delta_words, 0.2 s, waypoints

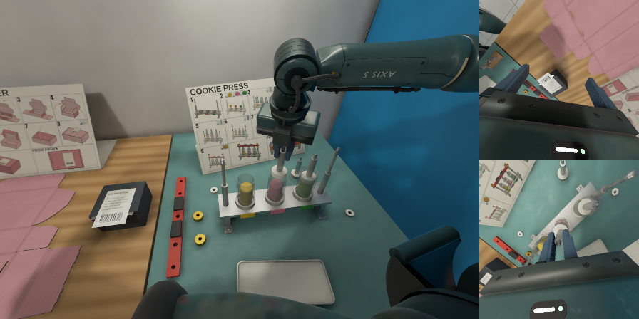R 101 292 354, 9 97 21, 92 0 -38, 15. L -452 216 186, 0 100 0, -74 0 67, 110. Base. Head -19 41. Camera 511, 0 66 75, 100 0 0

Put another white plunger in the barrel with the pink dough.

R down 8 near 1 tipaway 0 close 10 L right 0 B500500500 E499500
